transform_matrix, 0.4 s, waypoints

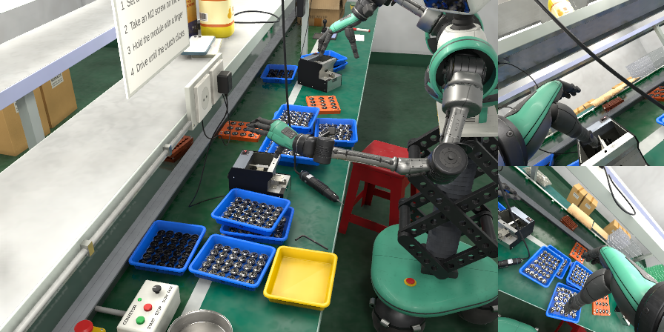R 426 61 393, 0 0 -100, 100 0 0, 96, tips 15 -12 123, 21 106 124, 4 106 125, -13 107 122, -28 104 102. L 602 388 217, 68 -38 -63, -62 17 -76, 96, tips 15 12 123, 21 -106 124, 4 -106 125, -13 -107 122, -28 -104 102. Camera 278 1743 952, 23 -83 -51, -97 -26 -2
right matrix: 0.001 1.000 0.001 0.426 1.000 -0.001 -0.001 0.061 -0.001 0.001 -1.000 0.393; gripper: 0.096; thumb: 0.015 -0.012 0.123; index: 0.021 0.106 0.124; middle: 0.004 0.106 0.125; ring: -0.013 0.107 0.122; little: -0.028 0.104 0.102
left matrix: -0.396 -0.622 0.675 0.602 -0.910 0.167 -0.380 0.388 0.123 -0.765 -0.632 0.217; gripper: 0.096; thumb: 0.015 0.012 0.123; index: 0.021 -0.106 0.124; middle: 0.004 -0.106 0.125; ring: -0.013 -0.107 0.122; little: -0.028 -0.104 0.102

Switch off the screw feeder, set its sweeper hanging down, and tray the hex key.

right matrix: 0.001 1.000 0.000 0.427 1.000 -0.001 0.000 0.061 0.000 0.000 -1.000 0.393
left matrix: -0.447 -0.551 0.704 0.675 -0.890 0.198 -0.410 0.355 0.087 -0.810 -0.579 0.218
